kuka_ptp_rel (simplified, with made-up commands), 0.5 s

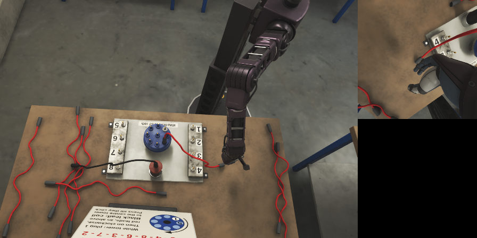R joints 25 112 -88 88 147 -41 75, 178 -545 968, 48 57 -67, -50 -45 -74, 34, tips 12 16 105, 20 62 105, 5 63 106, -8 33 56, -18 33 50. Torso joints 770. Base. Camera 58 -1030 2069, -16 42 -90, 86 50 8

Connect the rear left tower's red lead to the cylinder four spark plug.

PTP_REL {A1 0.12, A2 -2.08, A3 -8.20, A4 -0.43, A5 -0.53, A6 -1.74, A7 15.00}
GRIP(34.3)
